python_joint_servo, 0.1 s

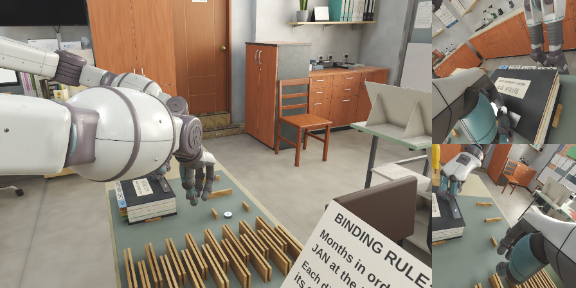R joints 89 20 -102 82 84 -34 3, 712 146 936, -3 6 -100, 48 87 3, 14, tips 21 41 153, 33 75 154, 9 75 154. L joints 62 62 -72 79 119 -76 -104, 573 410 863, -1 -8 -100, 31 95 -8, 7, tips 25 -37 133, 27 -75 136, 9 -56 79. Torso joints 560. Base. Camera 751 -590 1351, 2 94 -34, 100 -2 -2
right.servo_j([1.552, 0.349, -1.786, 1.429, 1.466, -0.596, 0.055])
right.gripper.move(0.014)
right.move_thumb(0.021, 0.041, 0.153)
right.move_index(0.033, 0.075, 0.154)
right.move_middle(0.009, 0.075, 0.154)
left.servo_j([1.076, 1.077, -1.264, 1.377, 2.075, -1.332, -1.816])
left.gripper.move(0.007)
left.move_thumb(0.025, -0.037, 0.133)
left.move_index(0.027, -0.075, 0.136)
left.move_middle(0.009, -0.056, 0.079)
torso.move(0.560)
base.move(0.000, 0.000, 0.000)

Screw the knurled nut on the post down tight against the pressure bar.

right.servo_j([1.552, 0.350, -1.786, 1.431, 1.465, -0.595, 0.057])
right.move_index(0.033, 0.076, 0.154)
left.servo_j([1.131, 0.993, -1.294, 1.313, 1.975, -1.563, -2.036])
left.gripper.move(0.000)
left.move_thumb(0.026, -0.052, 0.126)
left.move_index(0.030, -0.058, 0.126)
left.move_middle(0.009, -0.055, 0.080)
